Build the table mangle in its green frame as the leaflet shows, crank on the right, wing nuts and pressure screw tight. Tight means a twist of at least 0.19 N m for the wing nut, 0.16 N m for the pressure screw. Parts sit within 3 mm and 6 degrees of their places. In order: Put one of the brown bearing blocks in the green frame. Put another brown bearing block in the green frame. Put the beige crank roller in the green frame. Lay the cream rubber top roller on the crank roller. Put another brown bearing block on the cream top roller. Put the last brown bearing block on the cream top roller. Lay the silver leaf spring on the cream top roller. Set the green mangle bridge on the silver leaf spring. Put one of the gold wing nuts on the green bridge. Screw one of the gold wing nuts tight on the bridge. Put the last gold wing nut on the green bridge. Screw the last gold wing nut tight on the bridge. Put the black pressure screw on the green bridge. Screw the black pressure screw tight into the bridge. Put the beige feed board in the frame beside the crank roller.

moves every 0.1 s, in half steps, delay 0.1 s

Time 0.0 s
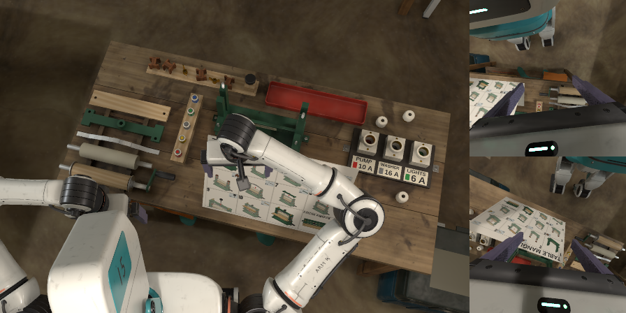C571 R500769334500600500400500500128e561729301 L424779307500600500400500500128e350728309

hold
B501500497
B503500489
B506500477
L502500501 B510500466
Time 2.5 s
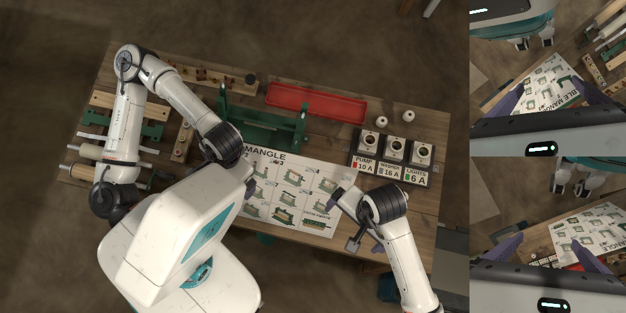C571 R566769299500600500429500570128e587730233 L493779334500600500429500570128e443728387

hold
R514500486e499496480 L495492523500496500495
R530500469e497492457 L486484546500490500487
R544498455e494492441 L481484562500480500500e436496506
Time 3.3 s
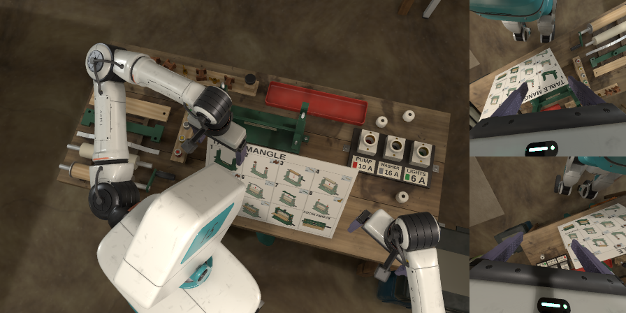C571 R580769286500600500429500570128e585728217 L488775353500600499413501550099e426729389

R532500470 L480502578502464501493
R515500484 L480506581502464501500
L480508581501464498492
L483514580501464498500
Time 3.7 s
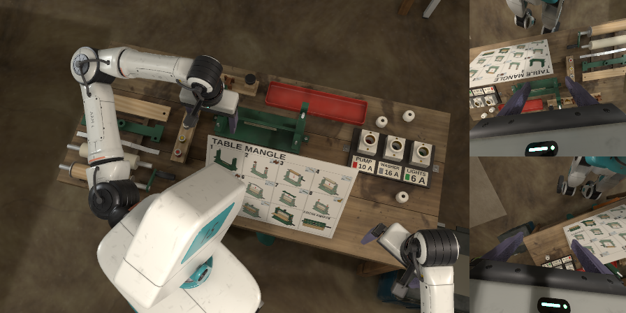C571 R586769280500600500429500570128e584730211 L483775371500600499403501524084e416734389

R500500500 L484518578502464501492
L487522578502464501500
L487526578500464500492
L488530576500464500500e485508497
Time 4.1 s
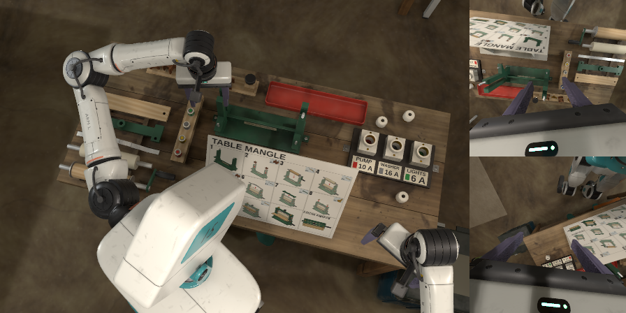C571 R586769280500600500429500570128e584730211 L480780388501600499400501496069e409738389

L492534574503464499492
L496538572503464499500
L497542570500464500493
L496548567500464500500
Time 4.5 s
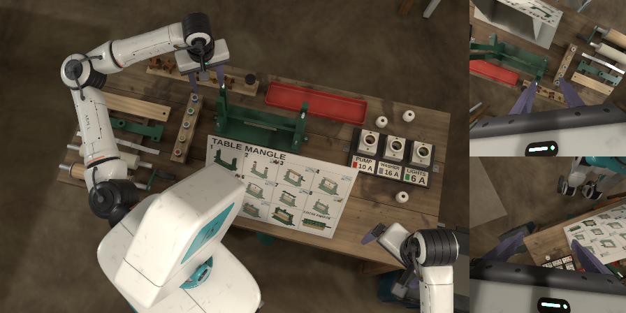C571 R586769280500600500429500570128e584730211 L478788405501600499405500468053e407741389

L500552565503464499494
L504554560503464499500
L506556557501464498500
L507560555501464498500
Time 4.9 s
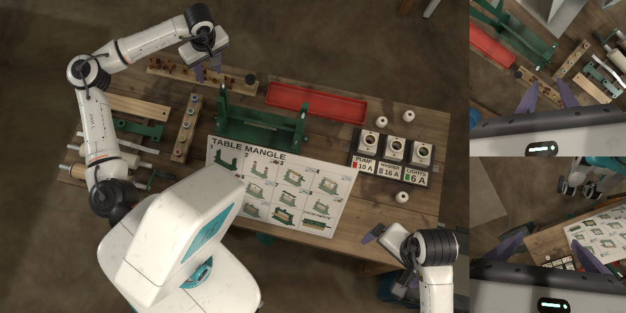C571 R586769280500600500429500570128e584730211 L478799419501600499418500443047e409745390

L509564552502464501500
L511566548502464501500
L513568545501464498497
L515574543501466498500
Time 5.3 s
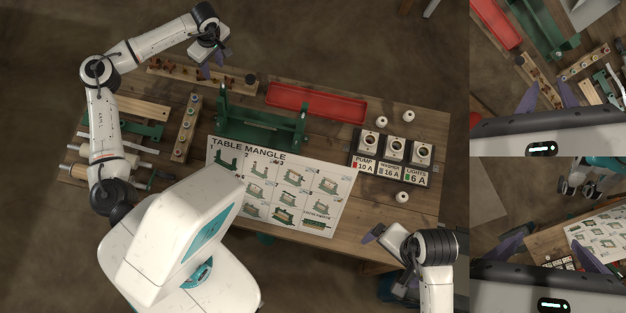C571 R586769280500600500429500570128e584730211 L480814430501600499437500423047e414749392

L516578542501466498500
L518578538501468498500
L518574534501470498500
L515556522501478498500e534516503
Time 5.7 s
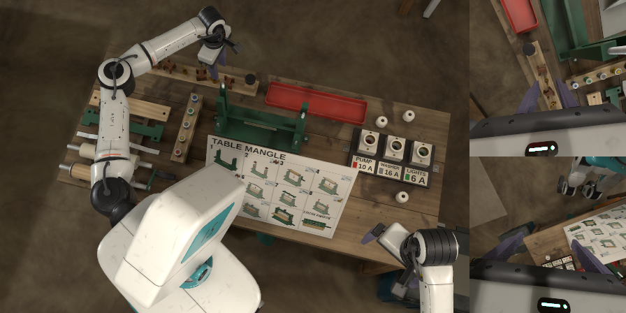C571 R586769280500600500429500570128e584730211 L483831439502600499458500409044e423755393

L511538512501488498500
L507526507503496499500
L502524504
L501514503
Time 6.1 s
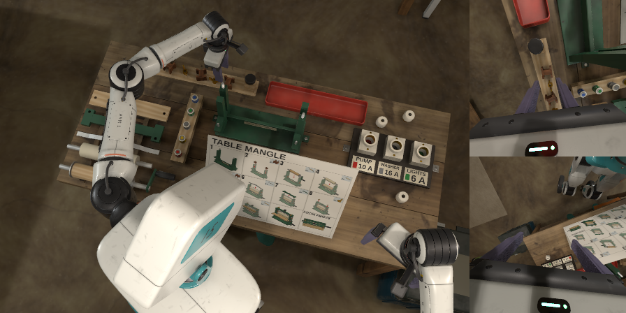C571 R586769280500600500429500570128e584730211 L485840442502600499466500406044e428759393

L500504500500500500500
hold
hold
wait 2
L504516498
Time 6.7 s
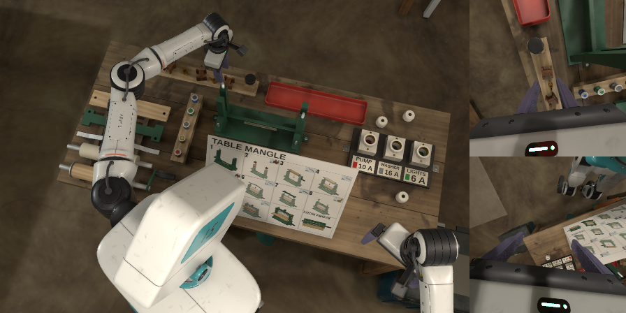C571 R586769280500600500429500570128e584730211 L485841442502600500466500406044e429760393

L505532496
L504540498
L501540498
L500532500
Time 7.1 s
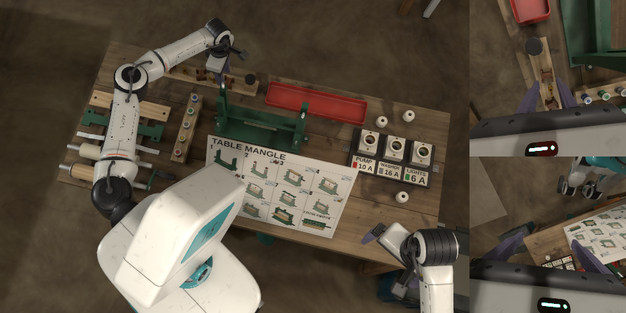C571 R586769280500600500429500570128e584730211 L486848441502600499466500406044e430762393

L500522500
L502512501
L500504500
hold
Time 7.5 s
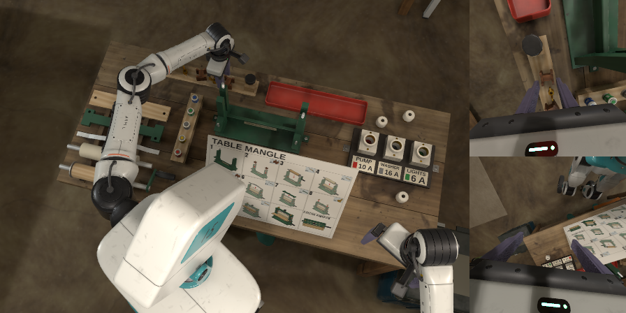C571 R586769280500600500429500570128e584730211 L486852442502600499466500406044e431765392

L500498500500500500460
L500500500500500500460
L500500500500500500460
L500500500500500500465
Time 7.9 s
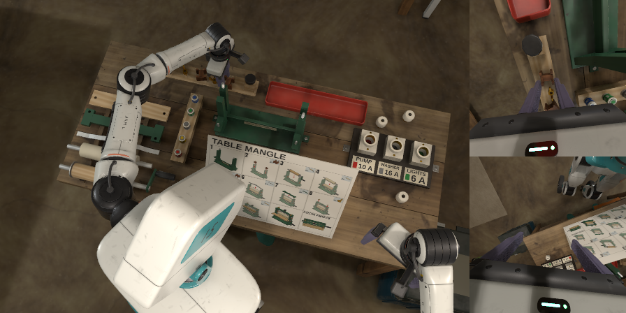C571 R586769280500600500429500570128e584730211 L486852441502600499466500406033e431765392

hold
hold
L500476500
L501452498500502500500
L506434494500508500500
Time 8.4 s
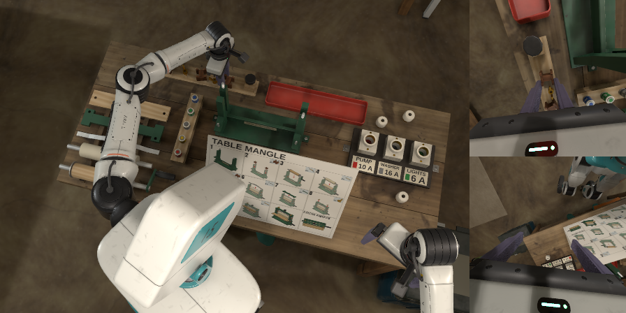C571 R586769280500600500429500570128e584730211 L486848442502600500466500406033e431764393

L515428488499516502500
L524430482499524502500
L533436476500532500500
L538440472500536500500
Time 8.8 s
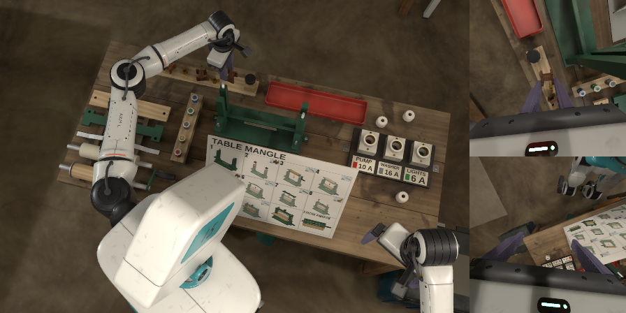C571 R586769280500600500429500570128e584730211 L490833438501600500453500412033e430757393

L543442468499536502500
L545446465499536502500
L548450464500536500500
L549452465500534500500
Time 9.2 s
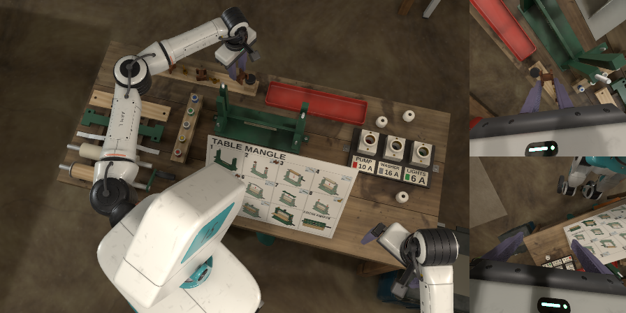C571 R586769280500600500429500570128e584730211 L499820431501600499430500429033e434752393

L549454463500534500500
L551454462498536499500
L553456460498536499500
L553458460500534500500
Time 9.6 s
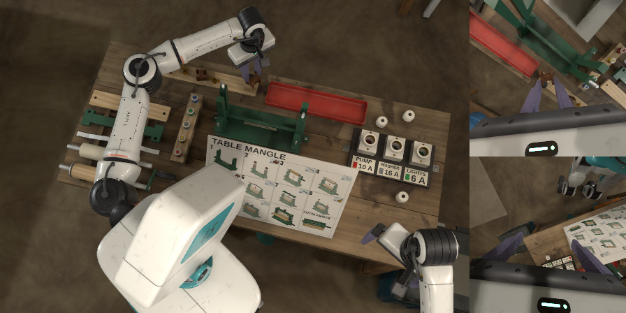C571 R586769280500600500429500570128e584730211 L511810423501600499413500450033e441748392

L554462459500534500500
L555464460500536500500
L555464460500536500500
L556466458500536500500
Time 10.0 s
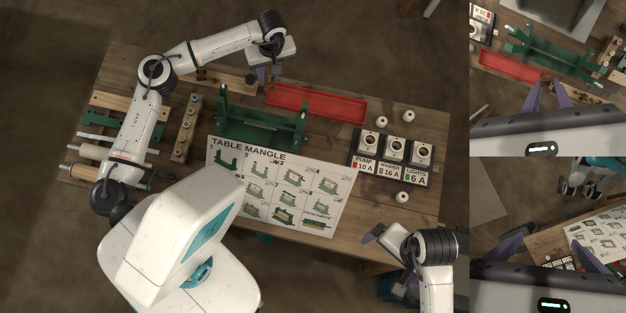C571 R586769280500600500429500570128e584730211 L523801414500600498403500476033e451744389

L556468458500536500500
L556472458500534500500
L558476457500534500500
L560480456500534500500
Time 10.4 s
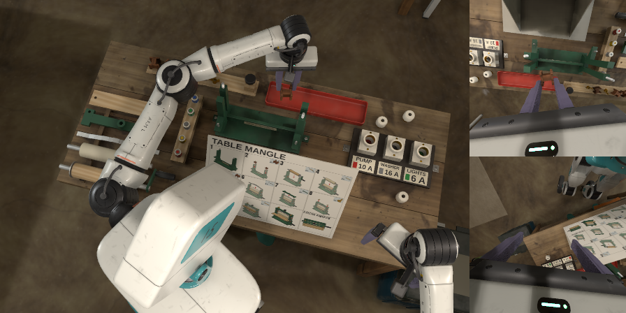C571 R586769280500600500429500570128e584730211 L535795404500600498400500503033e464740383

L558488459501532498500
L546504466501522498500
L533520476500512500500
L518526488500506500500
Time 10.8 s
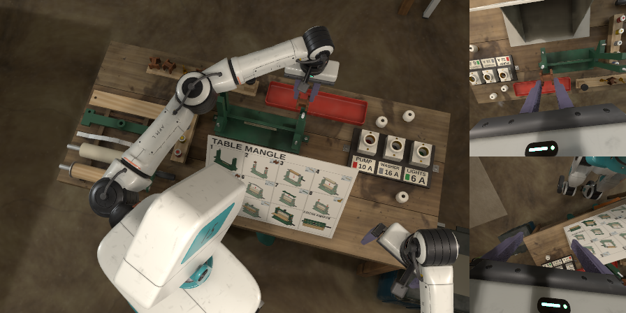C571 R586769280500600500429500570128e584730211 L547794396500600498403500523033e476739374

L507524497
L500514500
hold
L500500500
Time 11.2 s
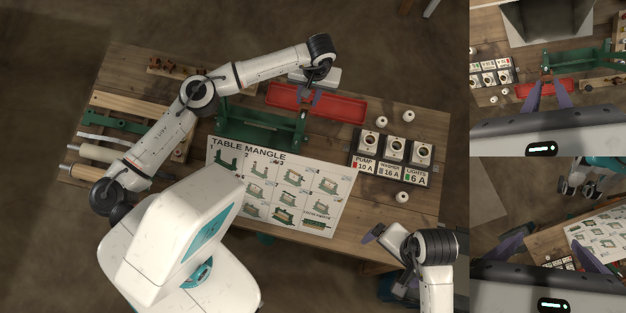C571 R586769280500600500429500570128e584730211 L548798395500600498403500525033e477742373

hold
hold
L500508500
L499514497
L500514500
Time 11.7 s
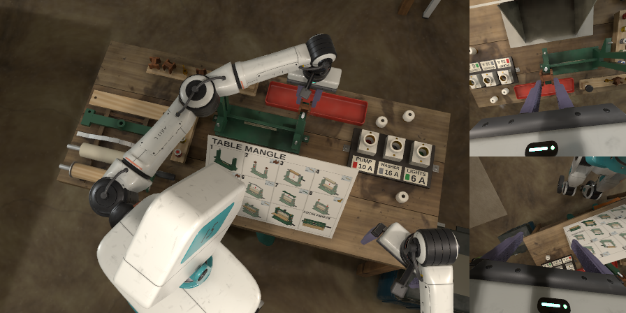C571 R586769280500600500429500570128e584730211 L548799395500600498403500525033e477742374

L500512500
L500512500
L500512500
hold
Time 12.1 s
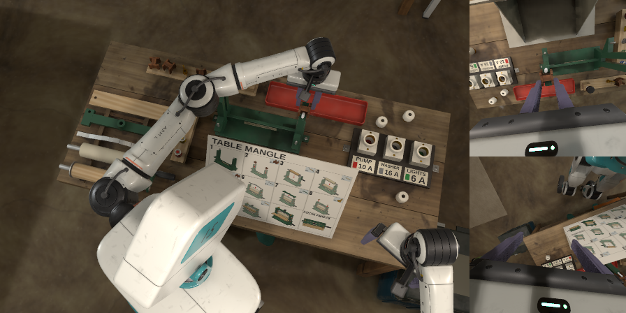C571 R586769280500600500429500570128e584730211 L548802395500600498403500525033e477743374

hold
hold
hold
L500522500
L500544500
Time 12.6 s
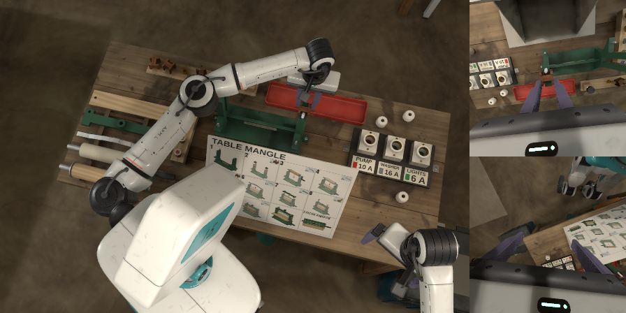C571 R586769280500600500429500570128e584730211 L548803395500600499403500525033e477744375

L500558500
L500564500
L500566500
L500566500
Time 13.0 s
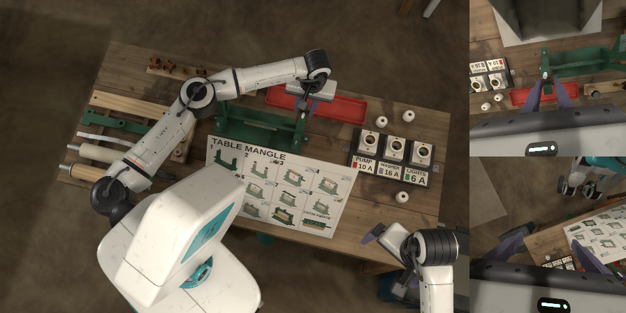C571 R586769280500600500429500570128e584730211 L548816395499600498403500525033e476750376

L500566500
L500564500
L500558500
L500550500
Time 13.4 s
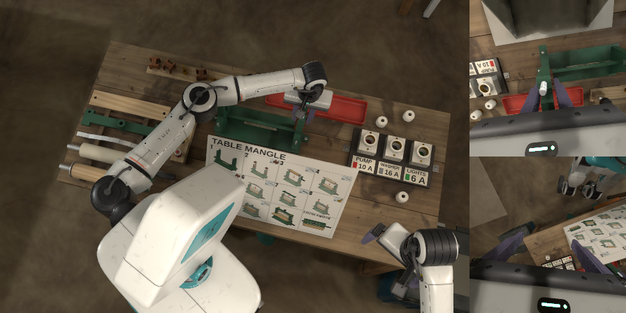C571 R586769280500600500429500570128e584730211 L548830395499600498403500525033e476757376

L500536500
L502520501
L500508500
hold
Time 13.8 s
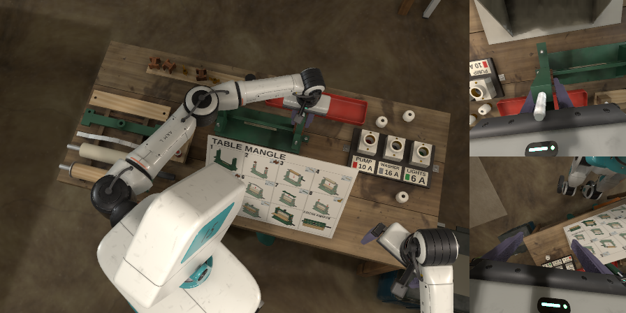C571 R586769280500600500429500570128e584730211 L548837395500600498403500525033e476761376

hold
hold
L500502500499500502514
L500502500500500500510
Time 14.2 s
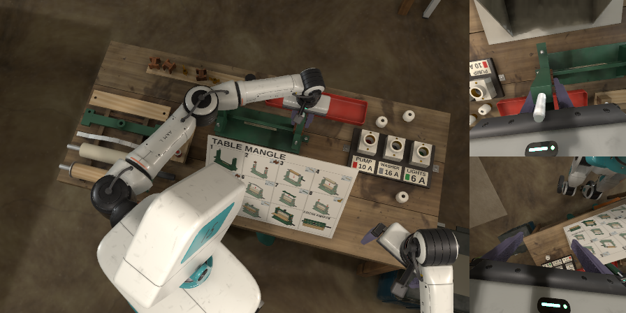C571 R586769280500600500429500570128e584730211 L548837395500600498403500525033e476761376

L500502500500500500500
hold
hold
L501498498
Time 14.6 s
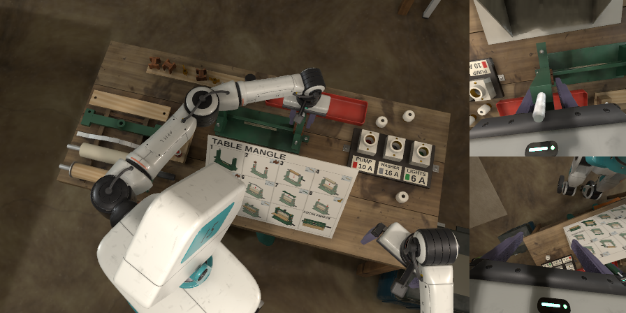C571 R586769280500600500429500570128e584730211 L548838395499600498403500525043e477762375

hold
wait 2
L500478500
L500454500
L499428502
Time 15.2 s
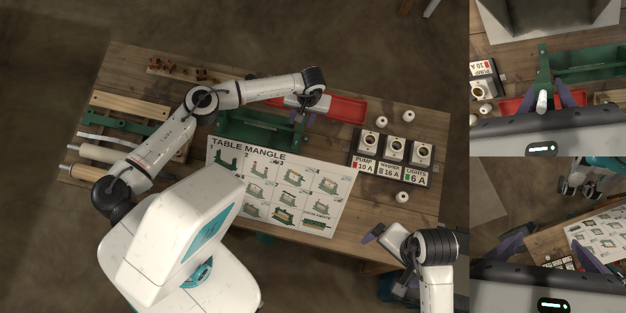C571 R586769280500600500429500570128e584730211 L548834395499600498403500525043e476761376

L499412502
L500402500
L497400501500498500500
L481406511500490500500e487448506
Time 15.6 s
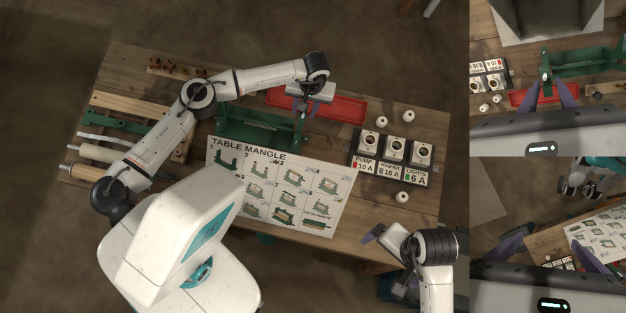C571 R586769280500600500429500570128e584730211 L548814395500600498403500525043e476751376

L459418526500480500500e466448518
L447436532499472502500e454464522
L444452535499468502500
L442468536500466500500
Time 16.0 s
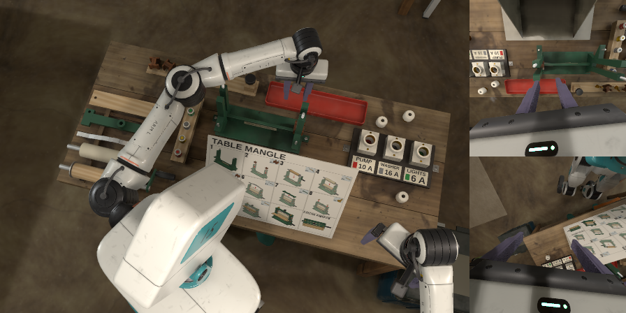C571 R586769280500600500429500570128e584730211 L539797400500600498400500508043e469741380

L440476537500464500500
L437486537499464502500
L437494537499466502500
L439502539500466500500
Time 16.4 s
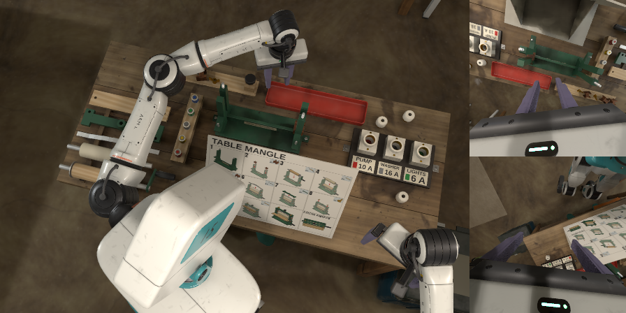C571 R586769280500600500429500570128e584730211 L525793409500600498402500481043e457739385

L439506539500466500500
L437512537500466500500
L439518539500464500503
L440524537499464502500
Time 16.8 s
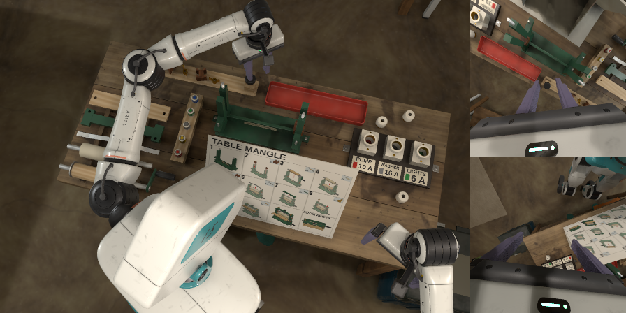C571 R586769280500600500429500570128e584730211 L511795417501600499410501455043e444740390

L440526537499466502500
L440530537502466501500
L442532536502466501503
L444534535500464500500
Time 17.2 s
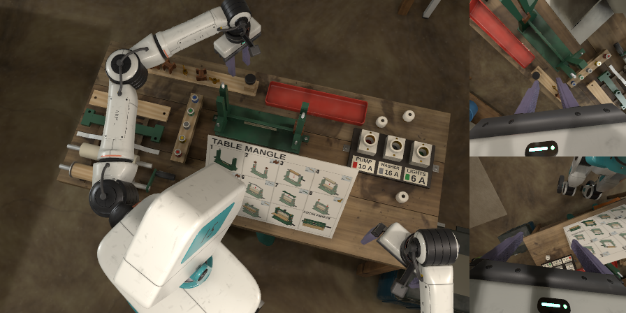C571 R586769280500600500429500570128e584730211 L498801426501600499426500433046e432743392

L446536534500464500500
L446540534500466500500
L447540532500466500500
L449542531500466500500
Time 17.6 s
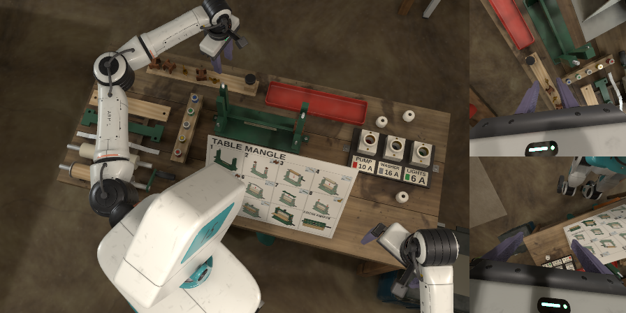C571 R586769280500600500429500570128e584730211 L486809433501600499447500415046e423747393

L449544531500466500500e472508498
L450546532500464500500e475508498
L454546530500464500500e476516496
Re498494499 L454548530501466498500
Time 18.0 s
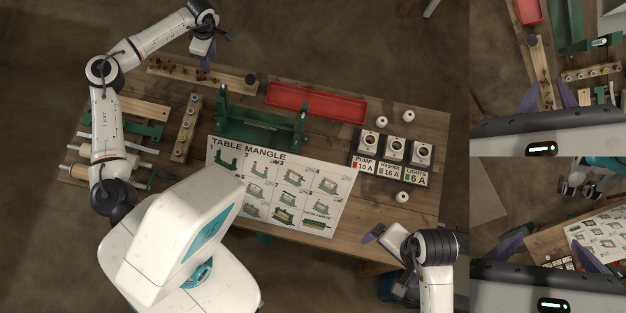C571 R586769280500600500429500570128e584730211 L475819440501600499472500404046e417750392

L455550528500466500500
L456552526500466500500
L461556522500470500500
L472548517502480501500
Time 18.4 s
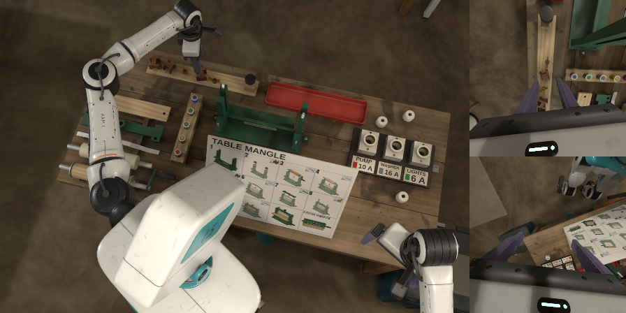C571 R586769280500600500429500570128e584730211 L465831446502600499497499400046e413754392

L483542511503492499500
L491534506
L496526502500500500500
L502512501
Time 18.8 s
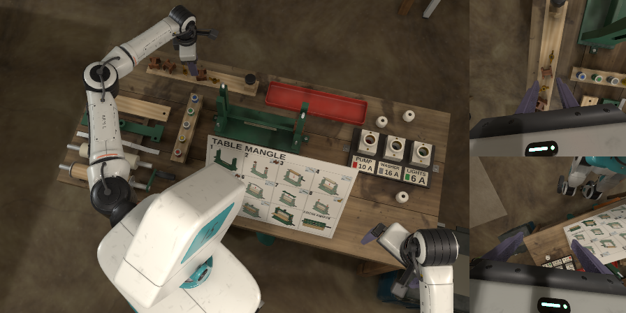C571 R586769280500600500429500570128e584730211 L461840448502600500504500400046e412757392

hold
hold
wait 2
L500516500
L500534500
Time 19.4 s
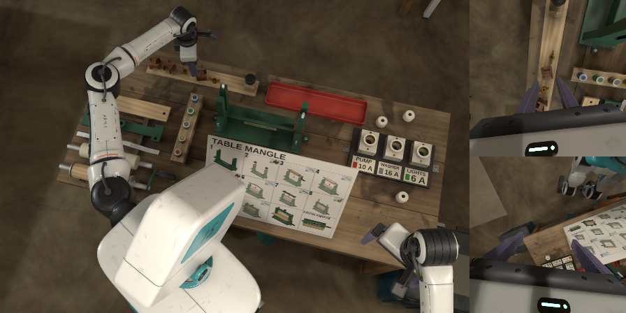C571 R586769280500600500429500570128e584730211 L462841448502600500504500400046e413758392

L502540501
L503538499
L503532499
L500524500
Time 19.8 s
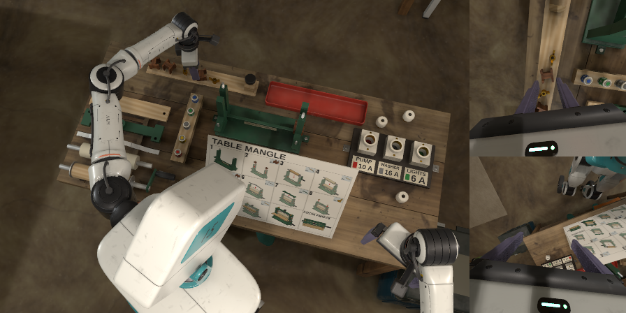C571 R586769280500600500429500570128e584730211 L462848448502600500504500400046e415761392

L500512500
hold
hold
L499500502500500500460
